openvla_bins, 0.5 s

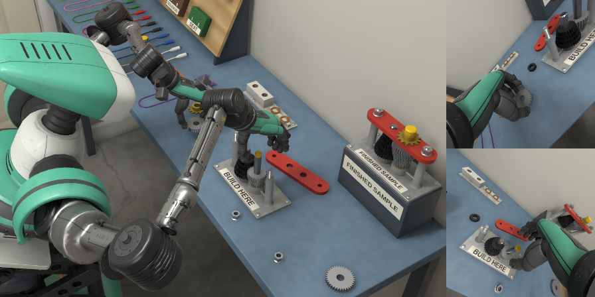R 79 2 1293, 1 73 68, 82 -40 42, 62, tips 15 9 125, 21 86 126, 4 86 125, -12 86 122, -28 89 109. L -68 -67 1484, 2 74 67, -97 17 -15, 42, tips 15 -17 124, 22 -74 126, 4 -74 125, -12 -68 122, -28 -70 109. Base. Camera 1001, 1 -74 -67

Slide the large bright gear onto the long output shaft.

179 190 77 129 133 133 182 128 128 128 128 128 128 128 128 128 128 128 128 128 128 128 167 117 48 128 144 142 72 128 128 128 128 128 128 128 128 128 128 128 128 128 128 128 128 128 128
